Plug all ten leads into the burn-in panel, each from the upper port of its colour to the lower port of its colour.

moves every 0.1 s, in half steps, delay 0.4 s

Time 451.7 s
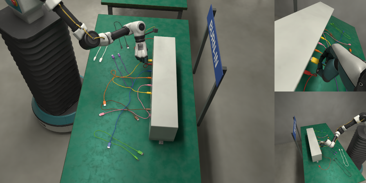C555 R521805523528596498494500400000t517538606i519552608m507544564r490541557l478541552e436753514

R510500501497498480500t505526480i506475478
R512498499499492488500t506527479i507474476
R514494497500494500500
R516490499501500510500
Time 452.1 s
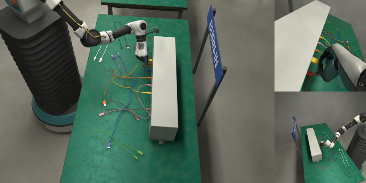C555 R522805523530595495486500401000t516538606i519552609m507545563r490543556l478542551e437753518

R516492503501506510500
R514496505500508500500
R514496503498506494500
R514496503498502494500
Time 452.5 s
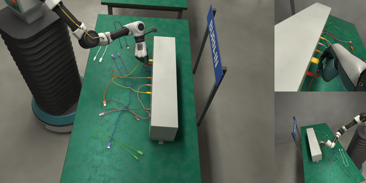C555 R522805523535594496489500401000t516539606i519553609m507545563r490543556l478542551e436754516

hold
hold
R508494498502494508500
R504492498503490516500
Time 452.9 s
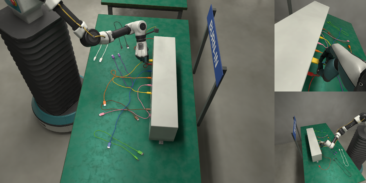C555 R522805523533594495484500401000t516539606i519553609m507545563r490543556l478542551e437754519

R504494498501498510500
R506496502498508496500
R506498502497508484500
R508502500497502480500
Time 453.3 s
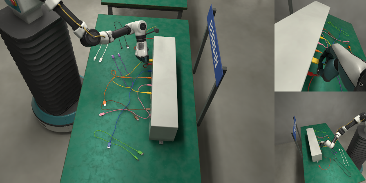C555 R522805523530595496487500401000t516539607i519553609m507545563r490543556l478542551e437754519

R510500499497494486500
R512498497498492496500
R514496499502496506500
R514494499501504512500
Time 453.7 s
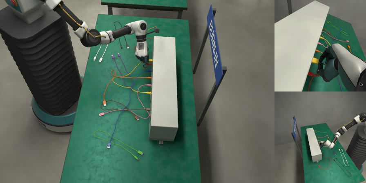C555 R522805523531595495484500401000t516539606i519553609m507545563r490543556l478542551e438754519

R516496501500508506500
R514498501498508496500
R514498501498504492500
hold
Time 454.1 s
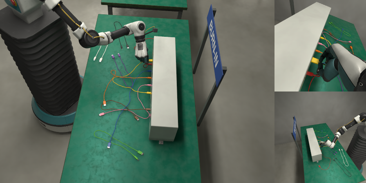C555 R522805523533594496487500401000t516539607i519553609m507545563r490543556l478542551e436754517

hold
R506496498500492502500
R500496496500486506500
R492498496502484508500
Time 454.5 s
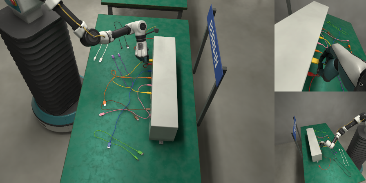C555 R522805523533594494483500401000t516539606i519553609m507545563r490543556l478542551e437754520

R488498495502486508500
R486498497
hold
hold
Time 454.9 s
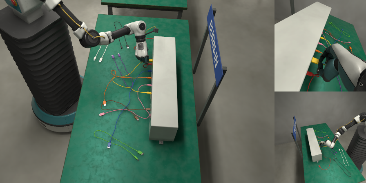C555 R522805523532595496488500401000t516539607i519553609m507545563r490543556l478542551e437754517

hold
Rt504520486i505481484m500500502r500499502l500499501
Rt501505496i501498495m500500504r500499504l501498505
Rt500493500i499511499m500498508r501497507
